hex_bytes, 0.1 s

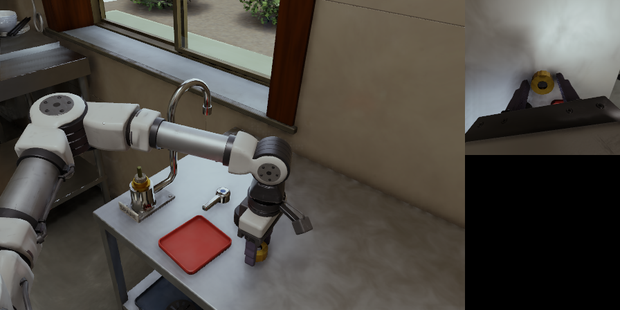R 81 568 483, -1 100 0, -52 0 -85, 55. Base. Camera 584, 3 57 82, 100 -5 0

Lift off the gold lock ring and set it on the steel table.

800800800800800800734800800800
